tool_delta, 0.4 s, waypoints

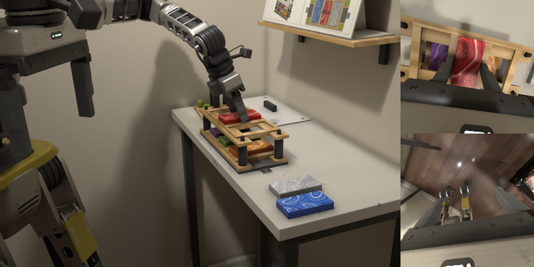R -186 170 488, 0 100 0, -37 0 -93, 110. L 82 365 1054, 33 94 11, 32 0 -95, 56. Base. Camera 465, -2 37 93, 100 5 0

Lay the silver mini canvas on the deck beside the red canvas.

R500500500 L504500491500500500510 B500500500
